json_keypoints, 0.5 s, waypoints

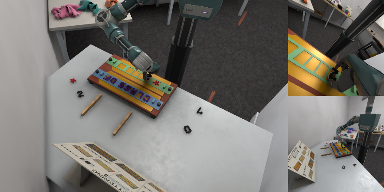R 288 -169 31, 0 -1 -100, -94 34 -1, 23, tips 16 21 124, 15 73 125, 7 45 63, -10 43 56, -22 42 51. Base. Camera 1084 -85 886, -60 -7 -79, -20 98 6
{"arm": {"points": [287.2, -168.2, 150.6, 307.9, -176.3, 30.7, 267.5, -161.5, 30.4], "thumb": [15.6, 20.8, 124.0], "index": [15.4, 72.7, 125.5], "middle": [6.6, 45.0, 63.0], "ring": [-10.5, 43.0, 56.1], "little": [-22.0, 42.0, 50.7]}, "base": [0.0, 0.0, 0.000]}

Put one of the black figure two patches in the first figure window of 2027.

{"arm": {"points": [290.2, -170.3, 138.6, 303.3, -175.5, 18.6, 276.9, -165.5, 18.6], "thumb": [15.9, 28.8, 122.5], "index": [15.9, 65.4, 124.0], "middle": [6.6, 45.0, 62.9], "ring": [-10.7, 43.3, 56.0], "little": [-21.3, 41.1, 51.3]}, "base": [-0.1, 0.0, 0.000]}
